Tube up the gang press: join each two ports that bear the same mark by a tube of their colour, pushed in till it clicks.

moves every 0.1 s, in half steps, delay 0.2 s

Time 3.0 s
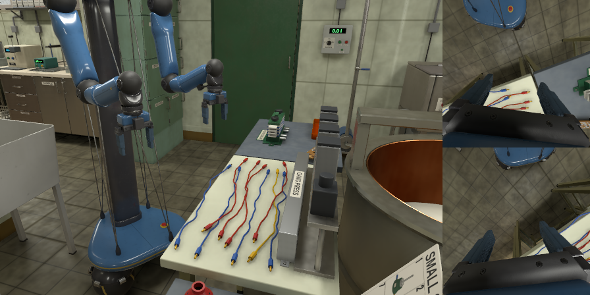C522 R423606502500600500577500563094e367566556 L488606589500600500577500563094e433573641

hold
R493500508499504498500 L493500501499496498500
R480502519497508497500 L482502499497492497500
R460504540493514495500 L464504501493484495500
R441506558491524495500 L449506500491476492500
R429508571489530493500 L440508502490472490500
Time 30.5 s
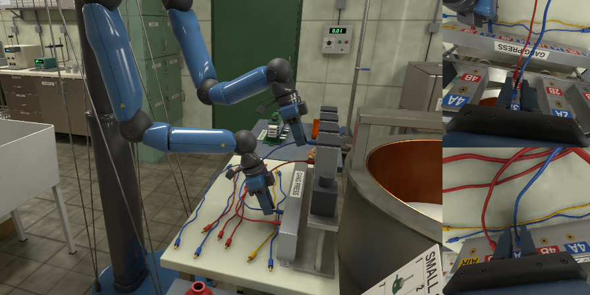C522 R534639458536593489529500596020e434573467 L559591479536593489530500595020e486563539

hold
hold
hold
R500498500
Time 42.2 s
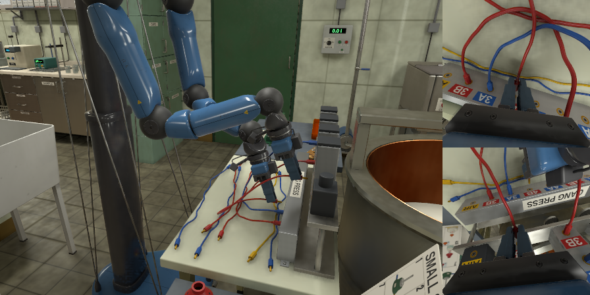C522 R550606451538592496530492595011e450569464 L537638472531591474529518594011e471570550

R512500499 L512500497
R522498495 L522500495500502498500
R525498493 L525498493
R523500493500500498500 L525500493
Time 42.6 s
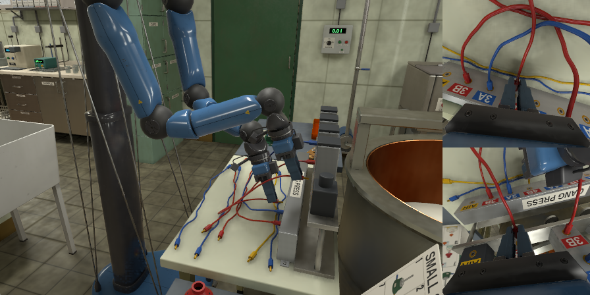C522 R552606451538592496530492595011e451569464 L539638472531591473529518594011e472570549

R523500493 L523500493500498498500
R529500490500500496500 L525500493
R533502490 L533500490
R539502487 L539500487498500496500
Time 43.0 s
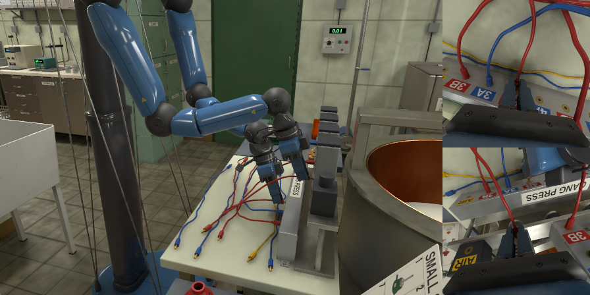C522 R555605449538592496530491595011e455567463 L543638471531591473529517594011e475568547

R541502487499502494500 L541502487497498494500
R546502484 L547502486497498492500
R546502484 L547502486
R546502484497500492500
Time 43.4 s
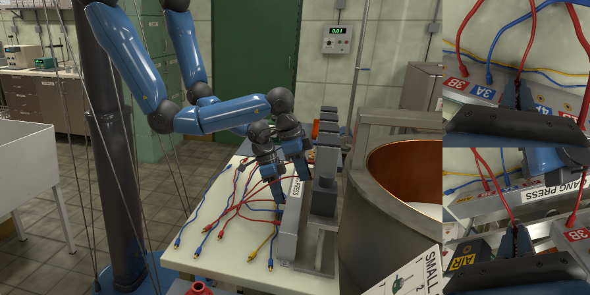C522 R556605449538593497530491595011e459565462 L544638470531591474530517594011e478567544

hold
hold
R519500494 L517500494
R502500498497502490516 L500500500497498494516
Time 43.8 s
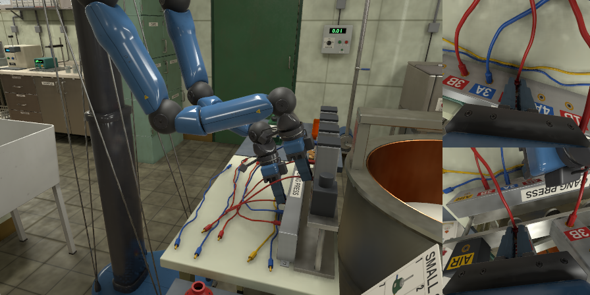C522 R557605449537593497529491595011e460565462 L545638470531591474530517594011e478567544

R498498500 L496498502
hold
R502498500
hold
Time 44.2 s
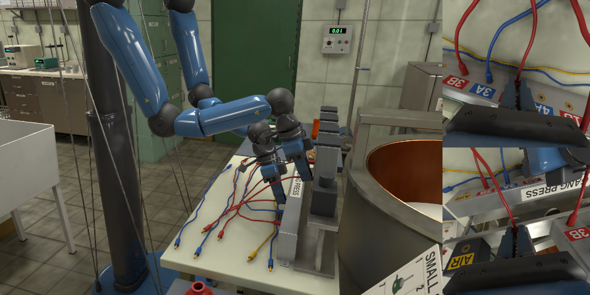C522 R557605449539592496529491595011e456567463 L545638470532591473530518594015e476568546

hold
R500500500500500500500 L500500500
R494492501 L492488503
R484480502 L481472510500498498500
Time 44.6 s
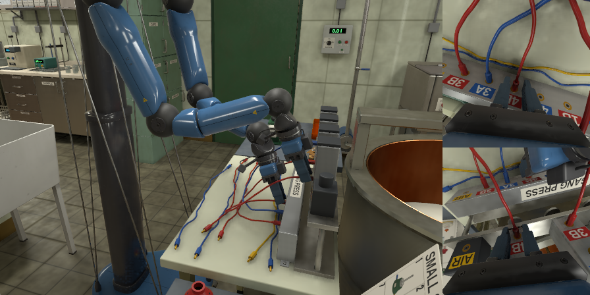C522 R557605449541591495530491595027e456567463 L545638470533590473530517594027e476568546

R468470502500504500500 L468452518500494498500
R454468502502510500500 L461436523502488500500
R443478493504518498500 L457420523502480500500
R436494484504526498500 L455414524504474500500
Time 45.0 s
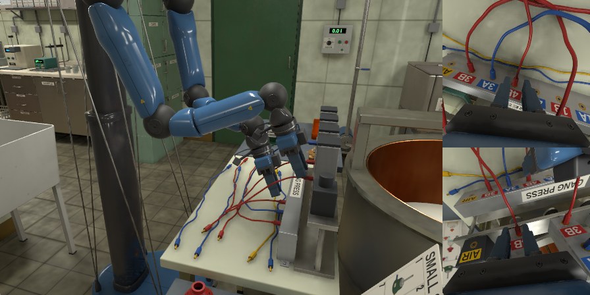C522 R552601449541591495532491594027e453568463 L540630473535590474527517595027e471570550

R433500482504530500500 L459418531504470501500
R435500482504532500500 L469428542504466501500
R439504479506532499500 L485450554504464501500
R441506477504530498500 L500474566504462501500
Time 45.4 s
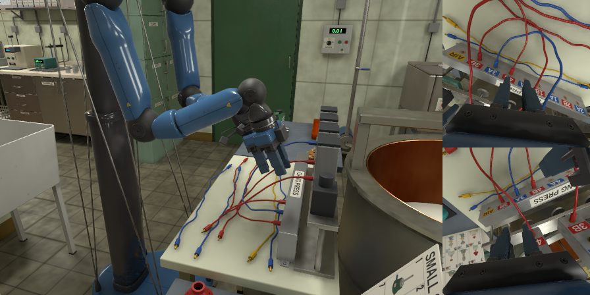C522 R538599446540591490550488586027e442571464 L531612479539590483507515599027e466572555

R446508472504530498500 L513494575504462501500
R454512467504532498500 L522506580504464501500
R461518462504532498500 L526512581504464501500
R467522460504530498500 L526514581504462501500
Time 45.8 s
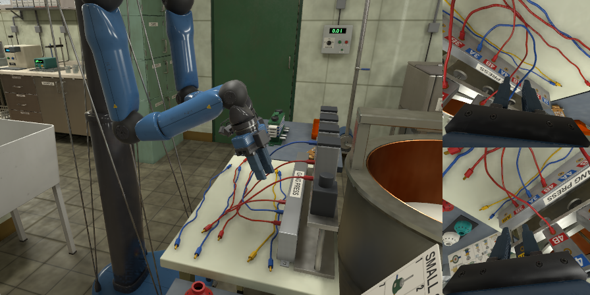C522 R526600440539591484568484571027e430573466 L531607494541591497479513597027e463573559

R472526455504530498500 L524514582504462501500
R476528451502530498500 L524512582504464501500
R482530450501530496500 L524512582504464503500
R486532449501532496500 L524512580504464503500
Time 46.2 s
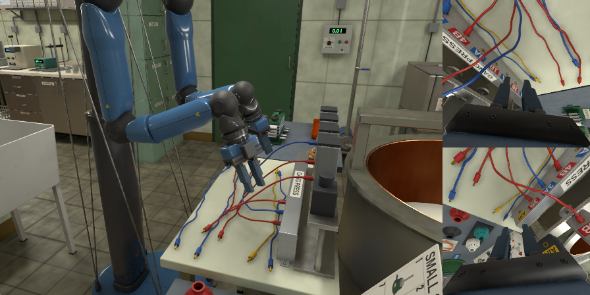C522 R519605431536590477583480553027e424574467 L537610512538592511453510588027e462573563

R490534453501532496500 L524514580502462502500
R495536458501530496500 L524514580502462502500
R502540464501530496500 L523516576502464504500
R508542471501530496500 L523518570502464504500
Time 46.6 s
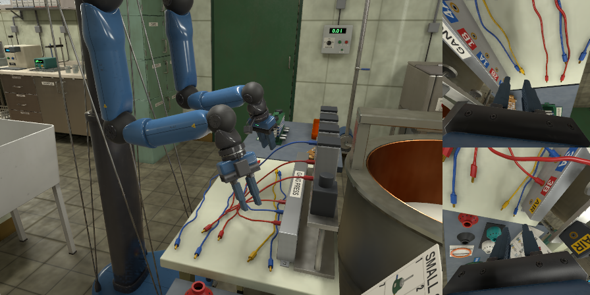C522 R516613420533590471592477532027e423574467 L542614530532592522430507571027e462573565

R513546476501530496500 L523528558502464504500
R518548482501532496500 L523540543502464504500
R523550487501532494500 L522552528502464502500
R527550491499530494500 L520562514502464502500
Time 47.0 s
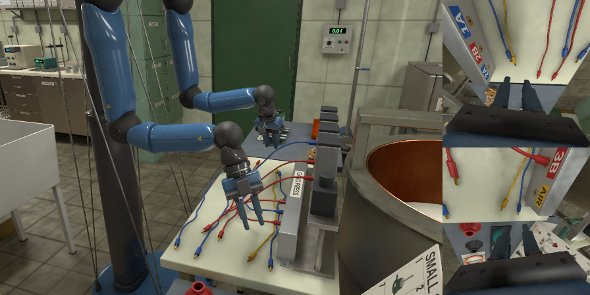C522 R518623414528589465596474509027e427574466 L547619544521593531413503549027e465573565

R525548493500526496500 L520566502502466504500
R521538493500522496500 L518562496500470504500
R514524496500514498500 L512542497500478502500
R506512499500508498500 L506522497498488500500
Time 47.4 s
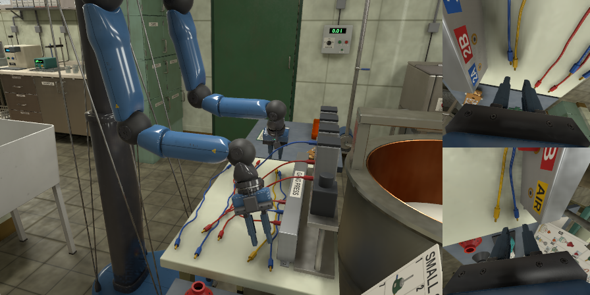C522 R523634412523588459595470488027e435573463 L552633547510592537403500524027e474572561

R500504500 L500508498
hold
hold
hold
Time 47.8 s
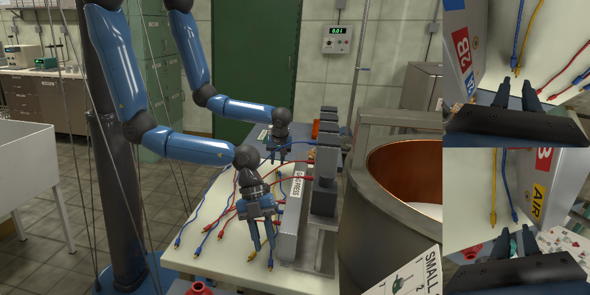C522 R525637411522588458594469483027e438572462 L553638546506593537401500516027e479570559

R508512497500498500490 L503510512500500500483
R513526494 L505520526500502500500
R513532494500498500500 L504528530
R507532495 L503532524
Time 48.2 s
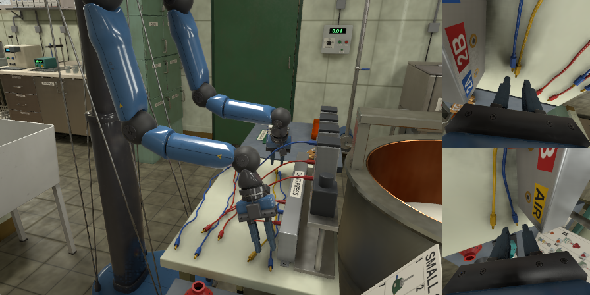C522 R526638411522588458594469484027e438572462 L553639548506593537401500517027e479570559

R502528498 L500532514
R498524500502498502500 L497526504502498500500
R490514503502494504500 L484514502502490500500
R482504502501490506500 L474504503500482498500
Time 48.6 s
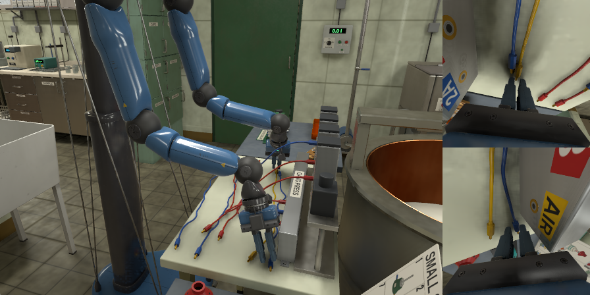C522 R527645410522588458594469484017e442571461 L554646552506593537401500517010e479570560

R474506503501488508500 L468496504498480500500
R474506505501488510500 L472486503500482500500
R477508507502488514500 L486470500500490500500
R483510508500490518500 L501458490500498500517
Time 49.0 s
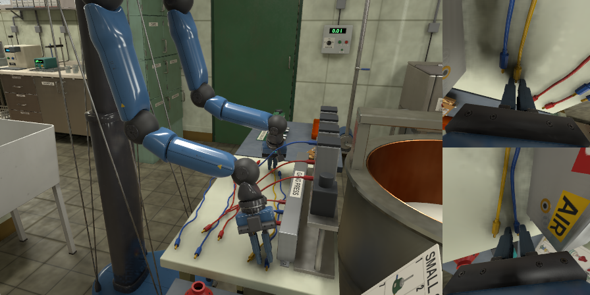C522 R524646410522589461596473491018e440572461 L549646553502593537400500505010e477571561

R491512509501494524500 L516464470500504498500
R496516513502496530500 L528480452501508496500
R493516511503498524500 L531488444501508494500
R491516507502500516500 L530492446499508494500
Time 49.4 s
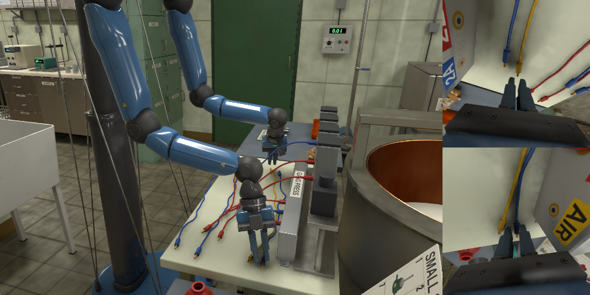C522 R523645412512591461599485497018e442571460 L549639549503593537400502504016e476571561

L519492461
L510494481500502498500
L503498494
hold
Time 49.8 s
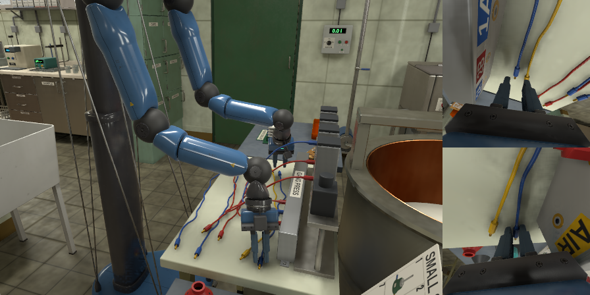C522 R522647413504592462600495497017e447570459 L555637539508593537400505509027e481569556

L500500500
hold
L500502500500500500495
L500514500
L502528498
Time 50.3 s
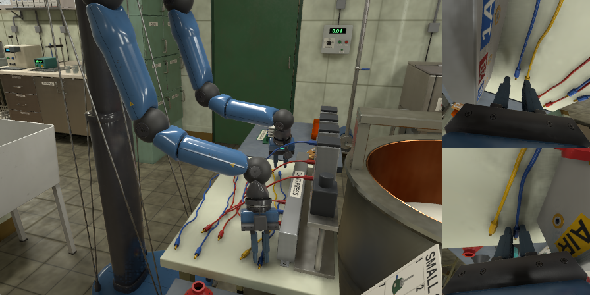C522 R522647413504592462600495497017e447570459 L555638539508592537401505509027e482569555

L502536498
L502536500
L500530500
L500518500
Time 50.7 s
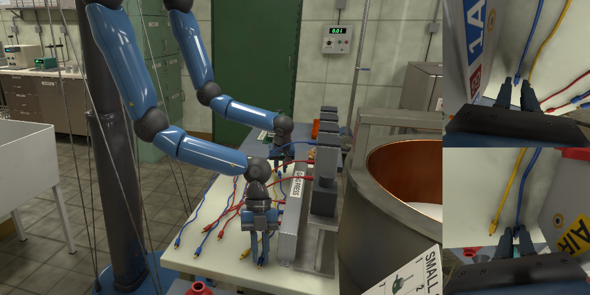C522 R522647413504592462600495497017e447570459 L556644538508592537401505509022e484568554

L500508500
hold
hold
R498502502502500500483 L500500500500498500478
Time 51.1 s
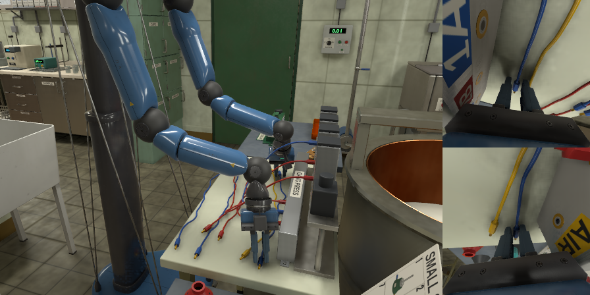C522 R522647413504592462600495497017e447570459 L556647538508592537401505509022e485567554

hold
hold
R498502502500500502500
hold
hold
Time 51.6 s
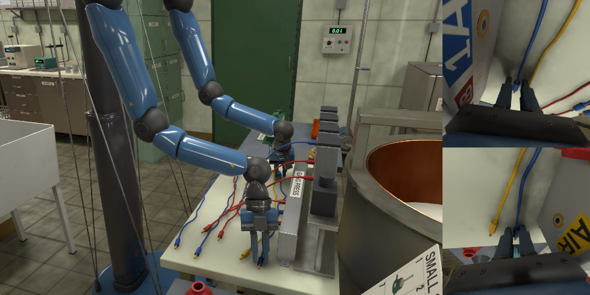C522 R522647413504593463600494497015e447570459 L556647538508592537400505508014e485567554

R494496501502500500500 L496494500
R486486500506500499500 L488484499
R475468495510500499500 L475470497
R461452493516498500500 L461452497
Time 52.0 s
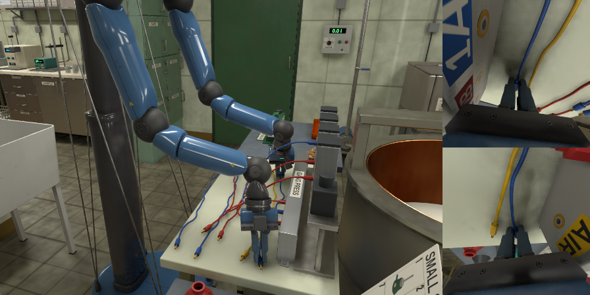C522 R522647413504593463600495498011e447570459 L555647538508592537400505508011e485568554

R447446494516498500500 L450444500500502500500
R437448500514498500500 L440444503500504500500
R429456509508494501500 L433456508500508502500
R421468516500492502500 L424470517500512502500
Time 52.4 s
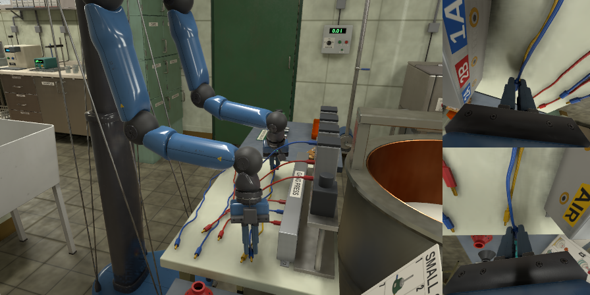C522 R514638412505596473600495498011e438572460 L548638538509593537401506509011e476571558

R414480523494490501500 L418480524502516502500
R413486527490488501500 L415486529502518500500
R411486529490488499500 L413488529500518500500
R411486527490490499500 L413490529500518502500
